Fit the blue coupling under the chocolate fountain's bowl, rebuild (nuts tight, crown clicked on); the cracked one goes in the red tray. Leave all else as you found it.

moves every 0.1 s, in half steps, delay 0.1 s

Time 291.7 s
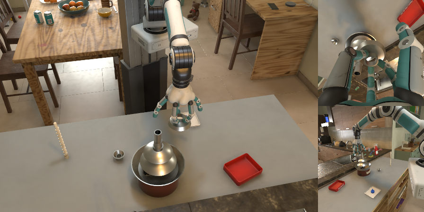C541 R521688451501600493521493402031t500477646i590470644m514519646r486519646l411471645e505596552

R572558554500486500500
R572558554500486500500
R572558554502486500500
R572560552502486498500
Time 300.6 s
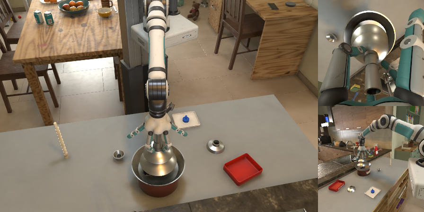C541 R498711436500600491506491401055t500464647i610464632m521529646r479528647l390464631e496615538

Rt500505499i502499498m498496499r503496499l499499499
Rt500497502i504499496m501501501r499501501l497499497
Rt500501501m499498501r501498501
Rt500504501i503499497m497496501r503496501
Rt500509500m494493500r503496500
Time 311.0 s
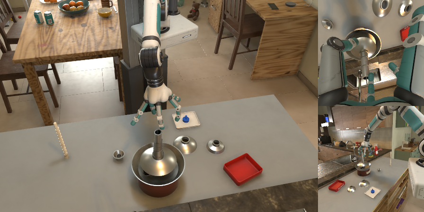C541 R501692455516597482557476422103t500440646i613463629m535548647r465548647l389464631e494588559

R444488443490482497500
R459542459492488497500
R478582478494494498500
R491598493
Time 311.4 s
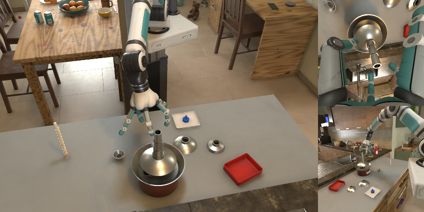C541 R491694444521595478565470430103t500440646i613463629m535548647r465548647l389464631e488594553

R498592500
R502574504
R502550504
R502524504
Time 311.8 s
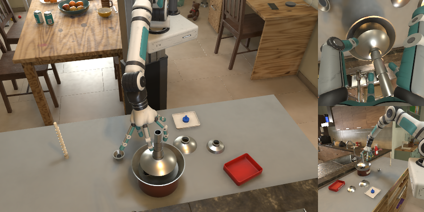C541 R491711443522595478565469431103t500440646i613463629m535548647r465548647l389464631e487602547

hold
R500498504
hold
hold
hold
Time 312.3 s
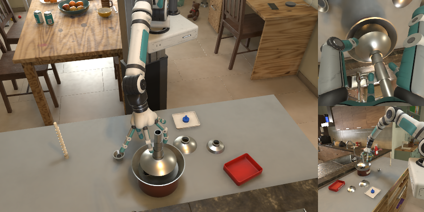C541 R491715444521595477565469430103t500440646i613463629m535548647r465548647l389464631e487604546

R502496502
hold
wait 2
R500520504
R500542504
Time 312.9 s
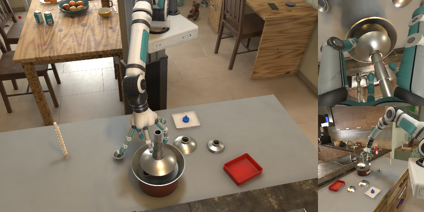C541 R491715444521595477565469431103t500440646i613463629m535548647r465548647l389464631e487603546

R502552504
R502548502500498502500
R500538504
R500524504500500500500t500502500m499499500r501499500
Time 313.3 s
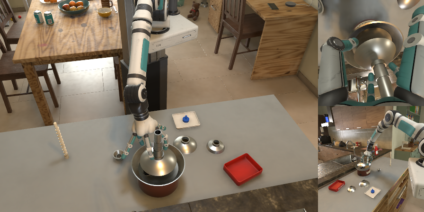C541 R491726444521595478566470431103t500440646i613463629m535548647r465548647l389464631e487609542

R500512502t500503500m498498500r501498500
R502500500t500511499i497501502m494493499r505492499l501500501
R504496498t500502500i500500499m498498500r501498500l498499498
R506496498t500503500i501500499m498497500r502497500
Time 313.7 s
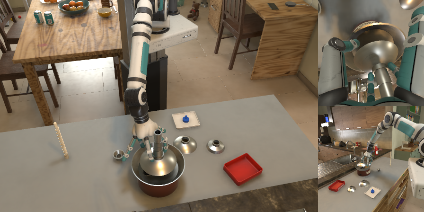C541 R491729444521595478565469431097t500444646i612464630m533546647r466546647l389464631e487611541

R504496498t500502500m499498500r502498500
R504496498t500511499i499500502m494492499r506492499l501501501
Rt500501500i500500501m499499500r501499500l500500499
Rt500502500m498498500r502498500l500500499
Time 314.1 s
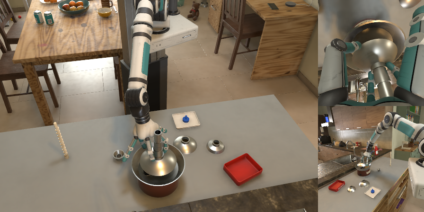C541 R492728443521595478565469431082t500452646i613464629m530540646r470540646l388464630e487611541

Rr501500500l499499499
Rm498499500r502498500
Rm499500500r501500500
Rt500502500m498498500r502498500
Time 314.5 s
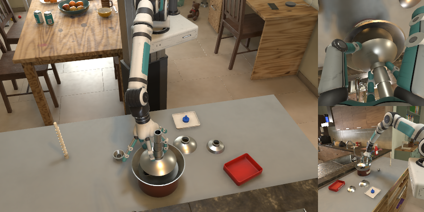C541 R492728443521595478565469431083t500452646i612464629m530540647r470540646l387463629e487611541

Rt500511498i496501503m493492498r506492498l502501502
Rt500520495i494502505m488485496r511485496l505502504
Rt500521493i494502505m487483494r513483494l507503506
Rt500491503i503499497m499501501r501502501l498500498
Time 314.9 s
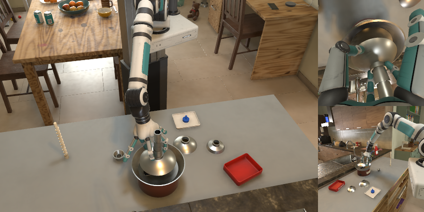C541 R492728442521595478565469431067t500466643i608465633m528536646r471535646l391464632e487611541

Rt500483505m499504501
Rt500480506m499506502r501507502
Rt500493501m498505501r503505501
Rt500500499
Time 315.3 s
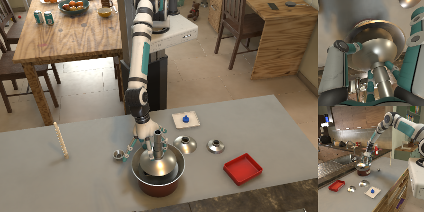C541 R492728443521595478565469431080t500452647i612464629m529538647r470538647l388464630e487611541

Rt500502499m497502500
Rr503501500
R500488502m496500499r504500499
R500470502
R500446502r504499499
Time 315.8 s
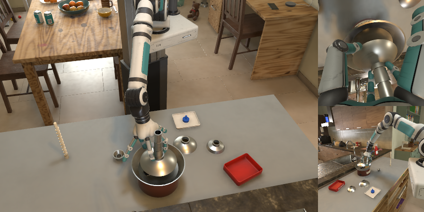C541 R492728443521595478565469431081t500453646i612464629m529540647r471540647l388464629e487611541

R500426504m496499499r504499499
R500416504m495499499
R500414502r505499499
R502414502
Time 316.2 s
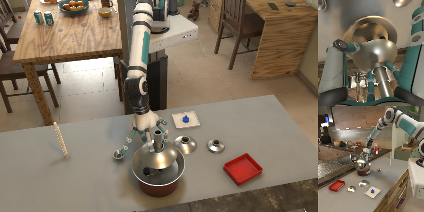C541 R492714443521595478565469431081t500453646i612464629m529540647r471539647l388464629e488604545

R502412502m495498499r505498499
R500412502
R500414502m494498499
R500428504r506498499
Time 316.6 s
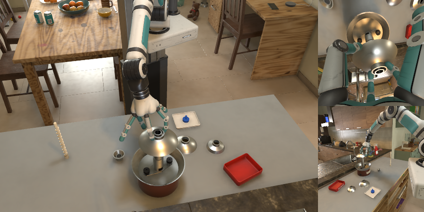C541 R492695443521595478565469431080t500453646i612464629m529539646r471539646l388464629e488597551

R500442502r506498500
R500464502m494498500
R500484502
Rr507498499
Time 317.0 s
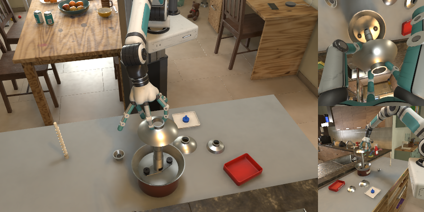C541 R492683443521595478565470431079t500453646i612464629m529539646r471538647l388464629e489593554

Rm493498499
R500498504m493498499
hold
hold
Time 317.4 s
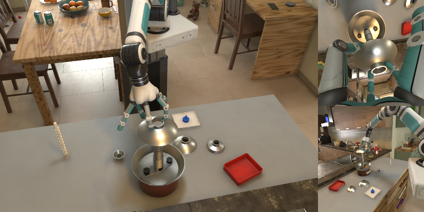C541 R492683443521595478565470431079t500453646i612464629m529538647r471538647l388464629e489593554

Rr507498499
R498484504m492498499r508498499
R493450508500502500500
R480432519500504500500m492498498
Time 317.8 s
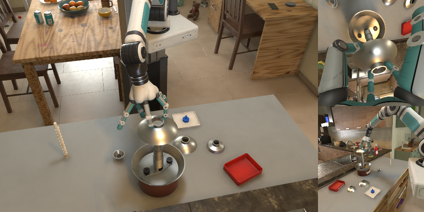C541 R492681443521595478565470431079t500453646i612464629m529538647r472538647l388464629e488593554

R455448539500510500500
R434486553500514500500
R427526556500514500500
R429552555502514500500r509499498
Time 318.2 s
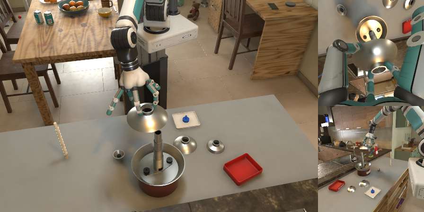C541 R483673450519595476560470426078t500453646i612464629m528538646r471538647l388464629e486586562

R431562555502514502500m492498499
R431560555500514502500m491498499
R431560555500516500500
R431560555500516500500
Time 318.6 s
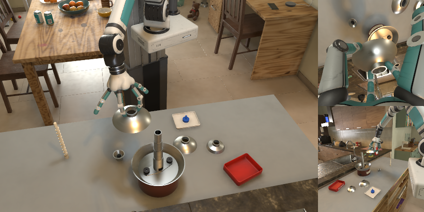C541 R466687463516595475551470419078t500453646i612464629m528538646r472538646l388464629e481583567

R431562555500514502500
R431560555500514502500m491499499
R431560555500514500500
R433560555500514500500r510499499
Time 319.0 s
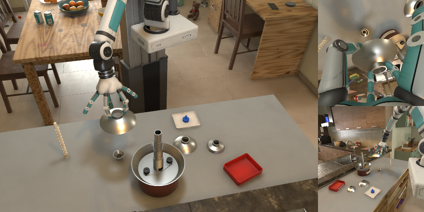C541 R453699473513595473543470415078t500453646i612464629m528538647r472538646l388464629e476583569

R434562553500514500500m490499499
R436564551500514500500
R440566549500514500500r510499499
R446566544500512502500
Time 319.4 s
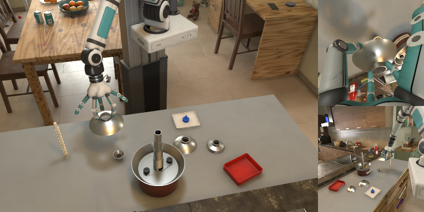C541 R437715486511595472532470410079t500453646i612464629m528538647r472538647l388464629e468586569

R455568537498510502500m490498498
R463572531498508500500
R470574528500508500500m489498498
R474572522
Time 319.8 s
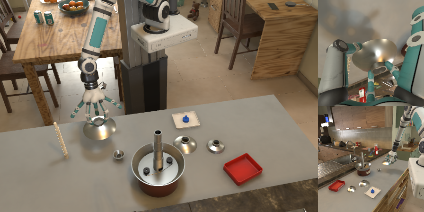C541 R428729492509595471527469409079t500453646i612464629m528538647r472538647l388464629e459592566

R481570517500504502500
R487570513r511498498
R493568509498502500500m489499498
R498564506498502500500
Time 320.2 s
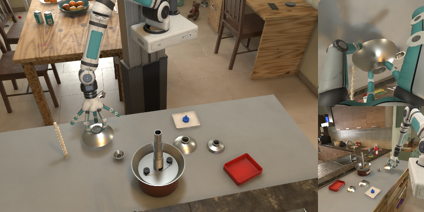C541 R423746496507595471524470408079t500453646i612464629m528538647r472539647l388464629e453602561

R500560504
R502552502
R502536500
R502522502r512498498
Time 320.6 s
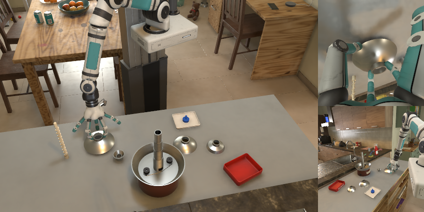C541 R423760497508595470523469408079t500453646i612464629m528538647r472538647l388464629e448611556

hold
hold
hold
Rt500499500m489500498r511499498
Rt500498500m490501498r510500498
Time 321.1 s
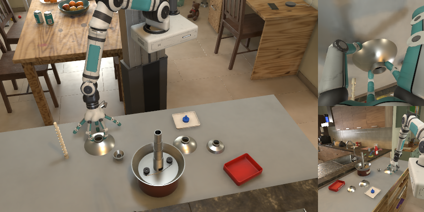C541 R423762497507595470523469408079t500453646i612464629m528538647r472538647l388464629e448614555

Rr510501498
Rm490501498
Rt500499500
R500498502t500497500m492502499r508502499
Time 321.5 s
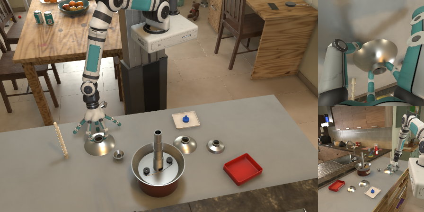C541 R423762497507595470523469408082t500451646i612464629m528541646r472540646l388464629e448614555

Rr507502499
Rm493501499r507502499
Rr507501499
R500498504t500496500m495503499r505503499
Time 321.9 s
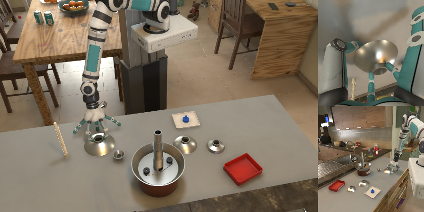C541 R423763497507595470523469408086t500449646i612464629m528543646r471542646l388464629e448614555

R500498506t500499500m495501499r505501499
R499500508t500496500m497504500r502504499
R499500508t500499500m497501500r503501500
R499500508t500495500m500504500r500504500
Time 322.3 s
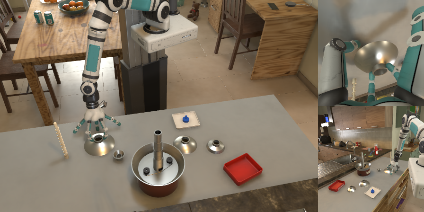C541 R422763498507595470523469408091t500447646i612464629m529546646r471546646l388464629e447614555

R500500506t500497500m499501500r501501500
R500500506t500492501m501503500r499503500
R500502506t500488500m504506500r496506500
Rt500485500m506507500r494507500
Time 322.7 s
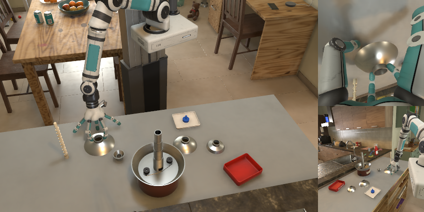C541 R422763498507595470523469408095t500446646i612464629m530548646r470548646l388464629e447613556

R502502504t500484500m506504500r494504500
Rt500485500m505500500r496500500
Rt500486500r498498500
R502502504t500486500
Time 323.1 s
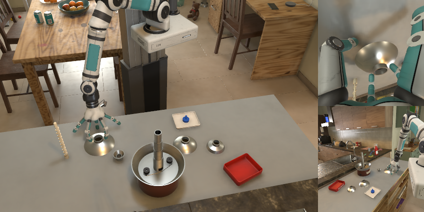C541 R422762499507595471523470407109t500440646i612464629m536552646r464552646l388464629e447613556

R502484504m500499500
R502460504t500492500r501498500
R502438498t500508500m497496500r503496500
R506430494t500515500m495493500r505493500
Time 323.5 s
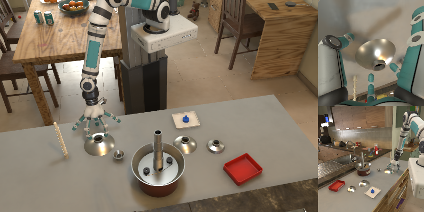C541 R422757499507595470523469408116t500428646i612464629m537551646r463551646l388464629e448610557

R524440472500494496500t500516500m494491500r506491500
R549456444501488492500m493491500r506491500
R562468427501486492500t500506500m493490500r507490500
R566472423499486492500t500507500m493490500r507490500
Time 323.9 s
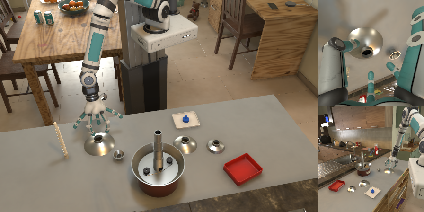C541 R429746490512595471527469409089t500445646i612464629m530542646r470542646l388464629e454603558

R568474423499486490500t500509500m493490500r507490500
R566474423499484490500t500511500m493490500r507491500
R566474423499484490500t500511500m493491500r507491500
R566474423497486490500t500511500m493490500r507491500
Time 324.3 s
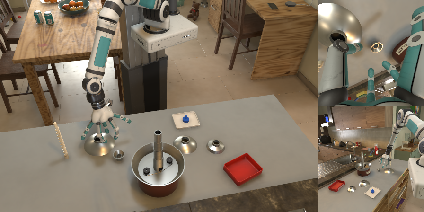C541 R443740472522594473535466412064t500456646i612464629m522530647r478531646l388464629e460606552

R566474425497486490500t500511500m496494500r506492500
R566474425497486490500t500511500m497496500r503496500
R566474425497486490500t500504500m499498499
R566474425495486490500t500507497i499500501m494492497r505493497l502500502
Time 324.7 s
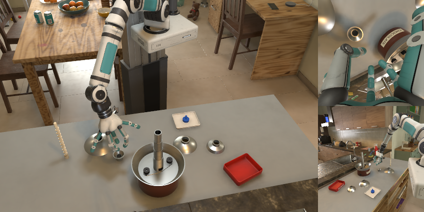C541 R458735455531591474541463417042t500469646i612464629m517523647r484523647l388464629e466612546

R564472425495486490500t500501500i501500500m499498500r501498500l500499500
R564474425495488490500t500503501
R566474425495488490500l499500499
R566474425495486490500t500502499i499500501m499498499r501498499
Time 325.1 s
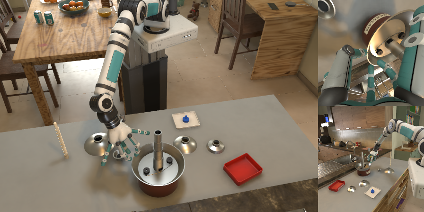C541 R472730437541588475546457422036t500472646i614463628m515520646r485520646l388463629e471622539

R555484434495488492500t500501500m500501500r499501500
R546496447494492494500
R538504457494494494500
R524524474496496496500
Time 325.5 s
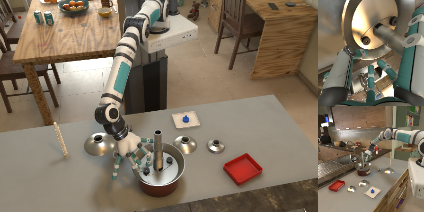C541 R484727423547585477550452428036t500474646i613463629m515521646r485521646l387463629e475639533

R509540493498498498500
R502528502
hold
R500496502
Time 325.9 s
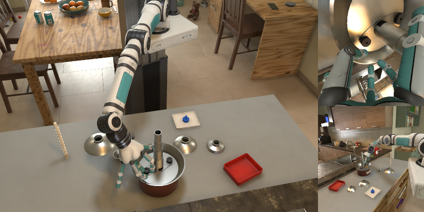C541 R486734421549584477551451429036t500474647i613463629m515521646r485521646l387463629e476653532

hold
hold
R511506509
R523514514
